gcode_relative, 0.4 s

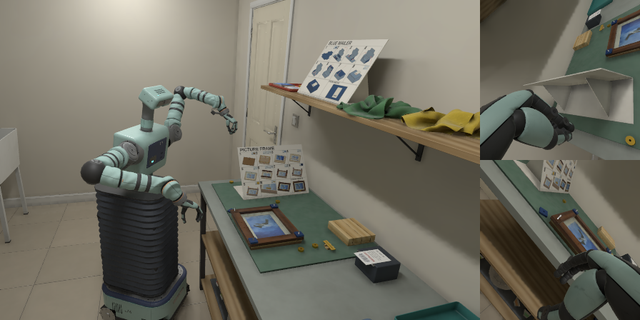R 452 -309 914, 0 0 -100, 78 63 0, 44, tips 13 11 105, 20 68 105, 6 68 105. L 411 362 1155, 1 0 -100, -100 3 -1, 0, tips 12 -35 104, 20 -40 105, 5 -43 105. Base. Camera 975 -1453 1635, -25 91 -33, 96 28 5

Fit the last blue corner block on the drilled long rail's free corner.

T1 G91 G1 X-0.1 Y0.0 Z0.1
T2 G91 G1 X-0.3 Y0.1 Z0.1
M100 (base) 3.3 -11.2 13.4
